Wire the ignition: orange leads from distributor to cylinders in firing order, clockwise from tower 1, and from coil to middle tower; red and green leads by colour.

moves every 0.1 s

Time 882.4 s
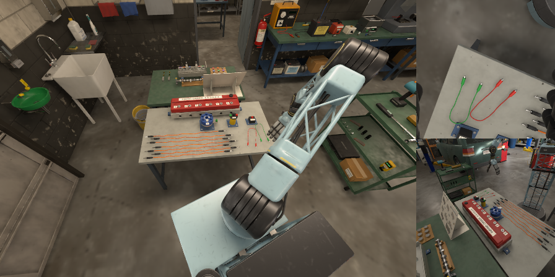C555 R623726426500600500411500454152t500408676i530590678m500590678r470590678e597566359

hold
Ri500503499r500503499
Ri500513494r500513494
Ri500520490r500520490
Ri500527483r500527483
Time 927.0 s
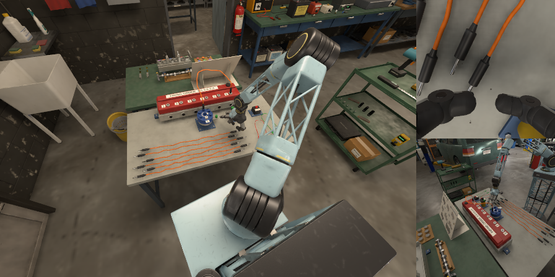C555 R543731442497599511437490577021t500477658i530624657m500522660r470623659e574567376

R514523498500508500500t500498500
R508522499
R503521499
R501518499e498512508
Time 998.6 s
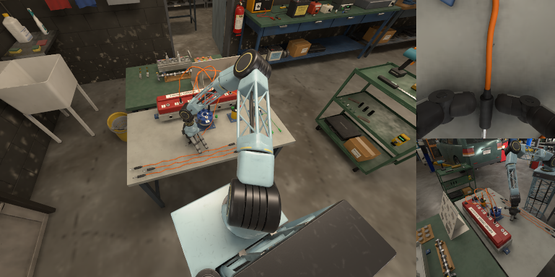C555 R463744417503599490568490427019t500478657i530624657m500520660r470625657e537592397

Rt500503501
Rt500503501m500495500
Rm500500501
Rt500501500m500495498r500499501
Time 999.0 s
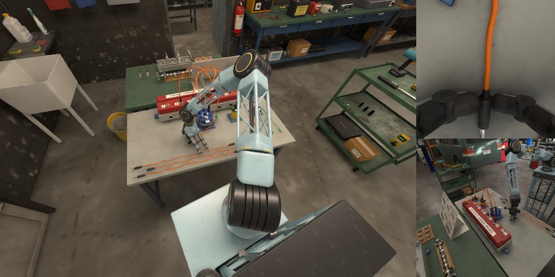C555 R463744417503599490568490427012t500481657i530624657m500516660r470625657e537592397

Rt500507496i500497503m500483490r500494505
Rt500514492i500493506m500473482r500493506
R503497496t500516491i500491508m500472480r500492506
R506487491t500517491i500492506m500471481r500492506
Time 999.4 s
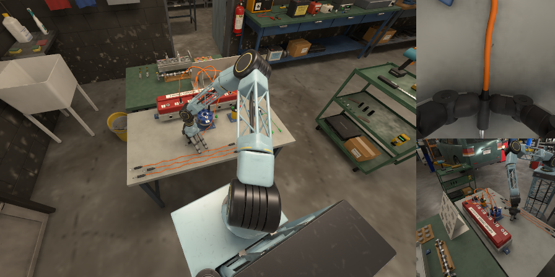C555 R464744417503599489568490427008t500482656i530619662m500513659r470618663e537592397

R513473485501499500500t500518491i500491506r500492506
R519460482502498498500t500518490i500494504r500492505
R528451481505494495500m500471480r500492505e520453478
R534446483509490491500i500502499r500492505e531460477
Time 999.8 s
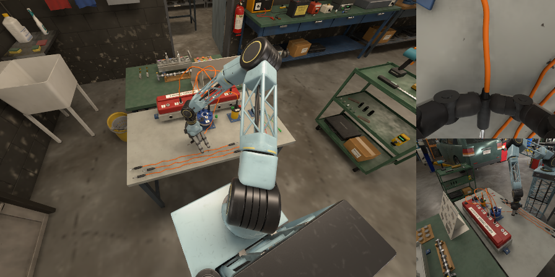C555 R471730410506600493570491430007t500483656i530605672m500513659r470608670e542577391

R540446488514486488500r500492505e541470477
R542447494516484487500r500492504e543478478
R541450500518483487500e531471474
R541450507521483487500r500496502e514456468
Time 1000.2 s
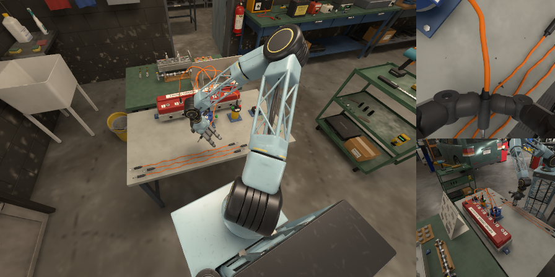C555 R487709408520596517582493444007t500483656i530607671m500513659r470598675e558565381

R539450512523482488500r500496502e502448463
R535451518525481489500e501451463
R532455524526480490500e503462467
R524460528526481491500e506476475
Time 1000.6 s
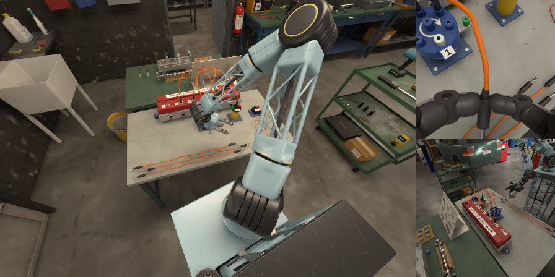C555 R502690415524581553594495465007t500483656i530607671m500513659r470595676e560546367

R516464531525482493500
R507469534525483496500
R501472536525484498500
R495477538525484499500
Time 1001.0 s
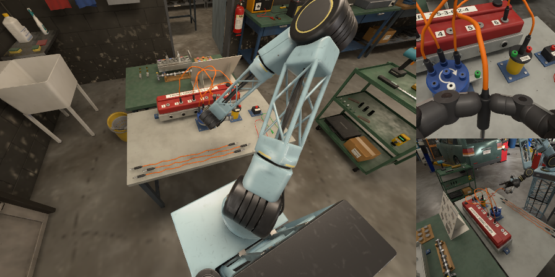C555 R505676429512557581599497487007t500483656i530607671m500513659r470595677e565543362

R489480541525484500500e521529517
R485485543525484501500e523539523
R480493545524484503500
R476500544524484504500e508551534
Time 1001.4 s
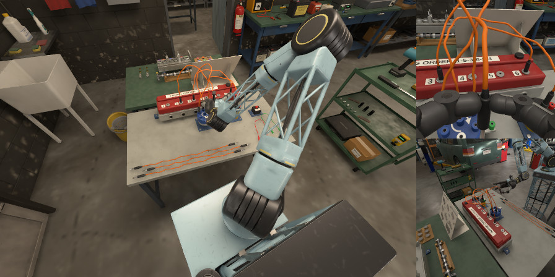C555 R499669446493529595600498508007t500483656i530608671m500513659r470595677e572555369

R473513540521486504500e500556538
R473528534516489504500e497563539
R477539527511492504500e496566536
R484544518507496502500
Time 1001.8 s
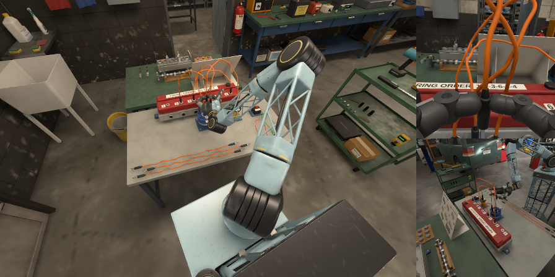C555 R489677459477506597597500523007t500483656i530608671m500513659r470594677e572578383

R491544509
R496538503
R498528501
R500516500
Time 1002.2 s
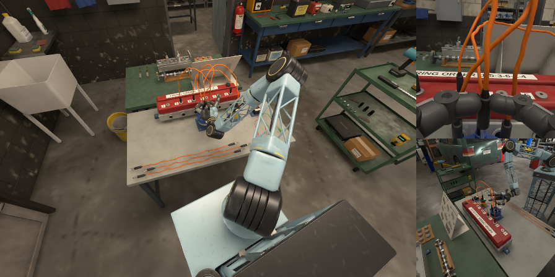C555 R486691462476503597597500524007t500483656i530608671m500513659r470594677e569594390

hold
hold
hold
hold
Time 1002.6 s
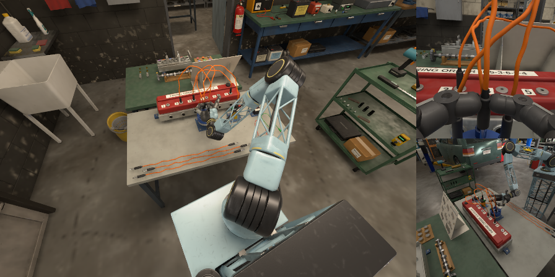C555 R486693462476503597597500524007t500483656i530608671m500513659r470594677e569595391

R500501500
R500502499499499500500
R501505499
R501505500499500499500
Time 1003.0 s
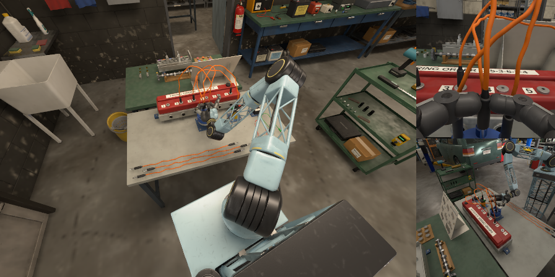C555 R486694462475504597597500525007t500483656i530608671m500513659r470594677e569595390

R500506501
R499506501
R500506501
R500506502
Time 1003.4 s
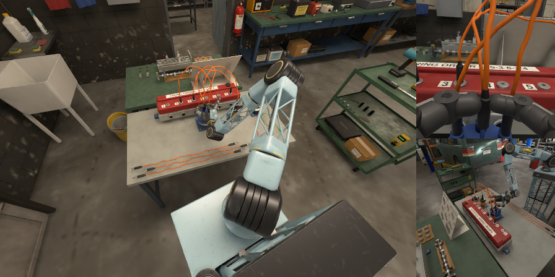C555 R486696462475505597597499525007t500483656i530608671m500513659r470594677e569597391

R500506502
R499506500
R500506499
R500506499
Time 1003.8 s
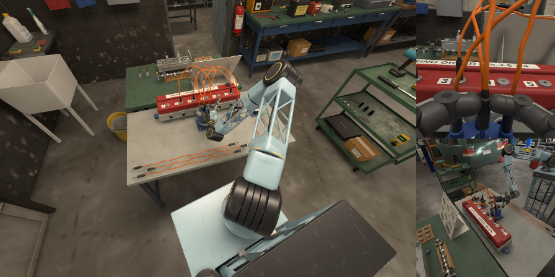C555 R486699462475505597597499525007t500483656i530608671m500513659r470594677e568599392

R500507499
R500507500
R500507500
R500507500
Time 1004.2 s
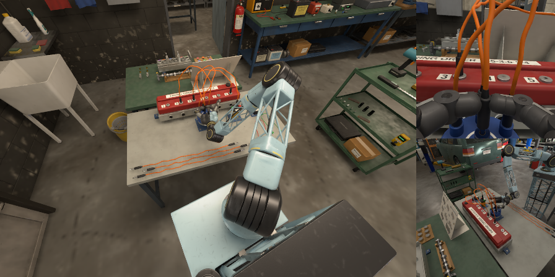C555 R486701462475505597597499525007t500483656i530608671m500513659r470594677e568601393

R500507500
R499508500
R499510500
R500511500
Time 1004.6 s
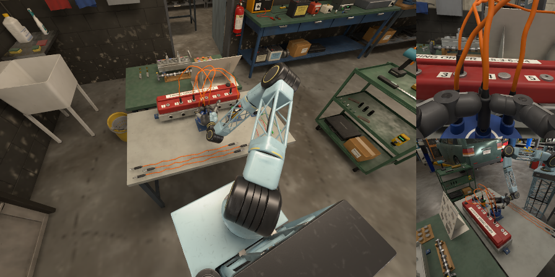C555 R486703462475505597597499525007t500483656i530608671m500513659r470594677e568603393

R500510500
R500509500
R500510500
hold
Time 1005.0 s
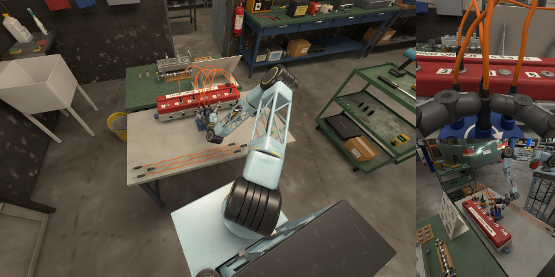C555 R486704462475504597597499525007t500483656i530608671m500514659r470594677e567605394

hold
R500504501t500511494m500481489
R500500500t500502499m500496499
R501499497t500499500m500499500
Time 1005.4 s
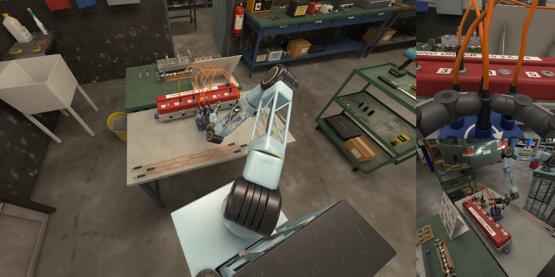C555 R486704462475505597597499525008t500483656i530608671m500514660r470594677e567604393

R502498493m500499500
R504495485t500499499m500500499
R506489478
R507473474t500495501i500506496m500505500r500510495
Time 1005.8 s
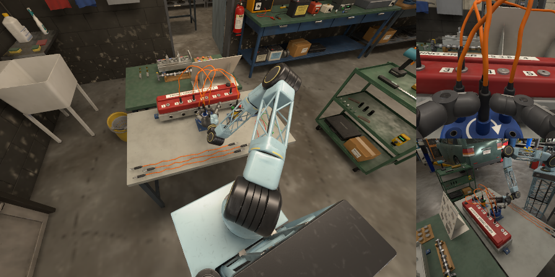C555 R488702456475505597597499525010t500481656i530608671m500515660r470594677e569602392

R507458475500500500500i500507495m500506500r500517491
R508450476498498500500r500523486
R510451476496496499500i500511492m500503500r500518487
R513462479492493497500t500499501e525440462
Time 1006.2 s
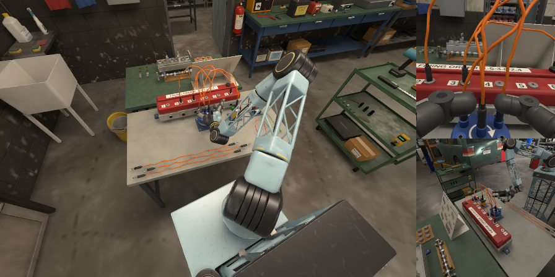C555 R491685446473508596596500527019t500477657i530615666m500520660r470618663e574583384

R514476482489489495500i500509492r500505496e534447455
R516486484486486494500i500506495r500509492e530447451
R517492484485485493500e519443450
R518497483484483491500r500505496
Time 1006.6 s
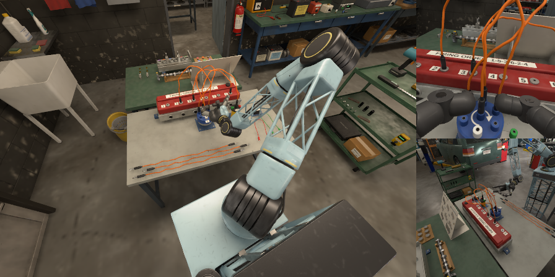C555 R496678439459526588591498542021t500477658i530625657m500521660r470622659e584561366

R522502484483483489500r500503497
R526506484483482487500r500501499
R527510484483482486500
R527514484484483486500
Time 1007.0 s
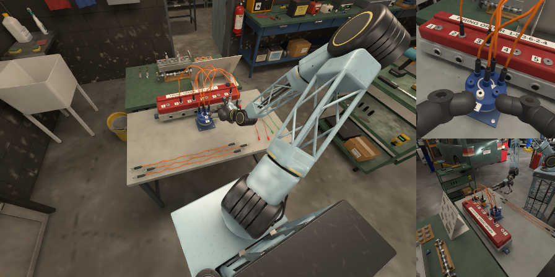C555 R505680432448551568578496563021t500477658i530624657m500521660r470625657e589546349

R526515486485484486500
R523516486487485486500
R523516487488485485500
R524518487489485483500e543531485
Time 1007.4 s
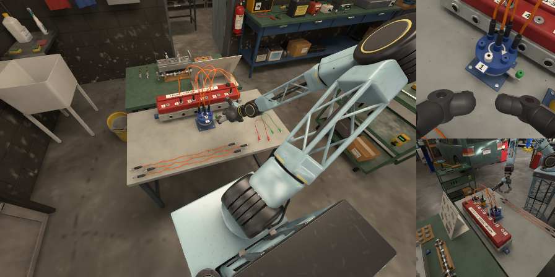C555 R515687426448572546562495578021t500477658i530624657m500521660r470625657e602549339

R526520487490484482500e532528493
R525524485490482480500e513518504
R525529483490480478500e495507515
R526533483491480475500e476496526
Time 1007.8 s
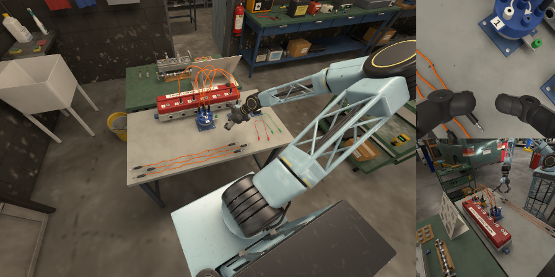C555 R526697419461589524540492591021t500477658i530624657m500521660r470625657e609557338

R525535484492480474500
R521536485495480474500e463494536
R518536487497481475500e462499538
R514538489499484478500e462504539
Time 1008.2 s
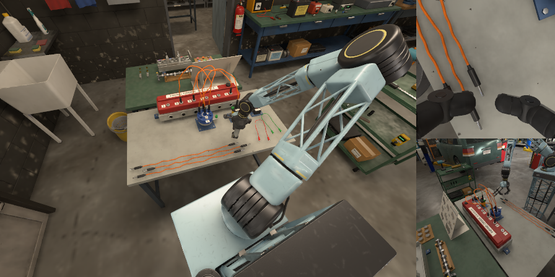C555 R536712413489599511511490599021t500477658i530624657m500521660r470625657e597556351

R509538493500488482500e463508539
R504536496500492489500
R502531498
R500521499
